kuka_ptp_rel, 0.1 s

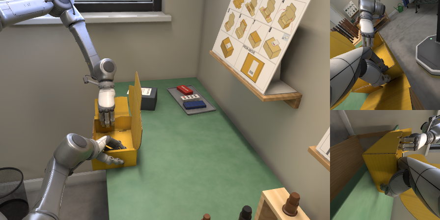R joints 32 42 -75 120 -9 -48 4, 542 -45 838, 72 -8 -68, 11 99 0, 3, tips 18 45 132, 24 64 134, 7 64 134, -11 64 131. L joints 87 60 -132 102 -8 24 63, 516 190 849, 0 0 -100, 12 99 0, 0, tips 17 -40 134, 25 -54 135, 6 -56 134, -12 -55 132. Torso joints 752. Base. Camera 446 -803 1495, 28 82 -51, 95 -30 3

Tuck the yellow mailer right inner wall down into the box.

R: GRIP(0.0)
R: SET_thumb({thumb_x -1.0, thumb_y 0.0, thumb_z 0.0})
